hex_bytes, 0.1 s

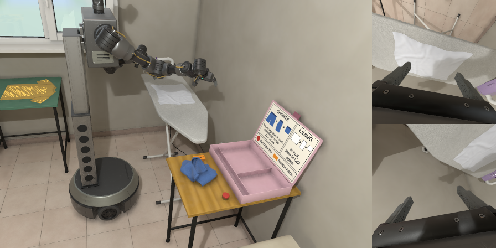R 197 671 1600, 33 69 64, -89 0 47, 110. L -184 805 1971, 41 90 15, -34 0 94, 110. Base. Camera 1049, 5 53 85, 100 -9 0

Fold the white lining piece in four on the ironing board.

800800800800800800000800800800800800800000800800820
